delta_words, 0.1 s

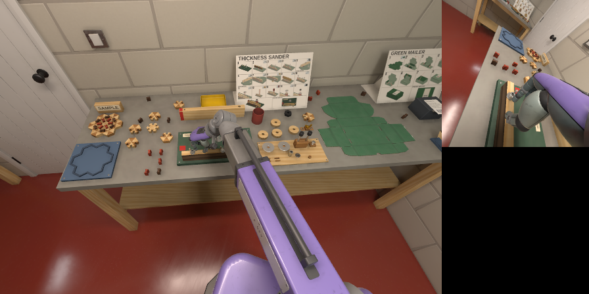R -93 726 539, 1 100 0, -95 1 31, 9, tips 15 27 122, 15 65 122, 7 36 87, -9 31 78, -18 32 70. Base. Camera 829, 0 80 61, 100 0 0

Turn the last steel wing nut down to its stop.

R left 15 up 4 away 10 tipnear 1 ccw 30 open 1t500500500i500502501m500500500r500499499l500500500 B500500500
